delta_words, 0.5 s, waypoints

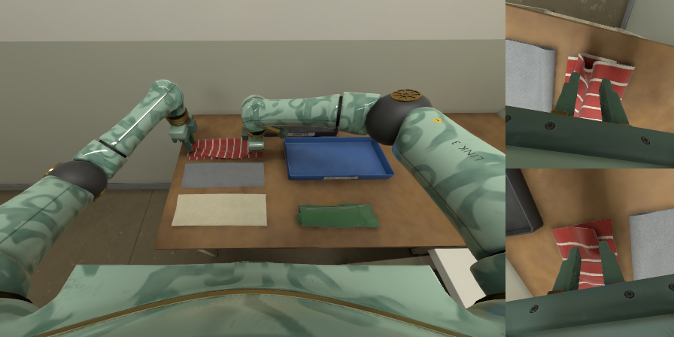R 13 497 414, 2 96 28, 1 28 -96, 26. L -236 497 417, 0 100 -1, 0 1 100, 28. Base. Head 0 58. Camera 547, 0 85 53, 100 0 0

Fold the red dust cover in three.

R left 2 down 6 away 12 tipnear 16 open 3 L right 1 down 9 B500500500 E500500
